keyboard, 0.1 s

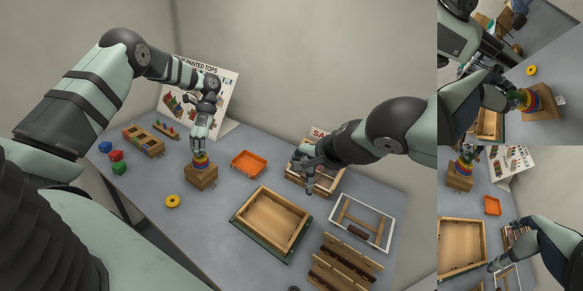R 201 375 347, 0 100 -1, -3 1 100, 81, tips 13 -11 103, 20 89 104, 5 90 105, -8 34 56. L -64 436 515, 0 100 -2, 26 2 97, 18, tips 13 -25 104, 18 -54 105, 3 -57 105, -10 -51 102. Base. Camera 577, 0 63 77, 100 0 0

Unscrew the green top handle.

L> q12 x15
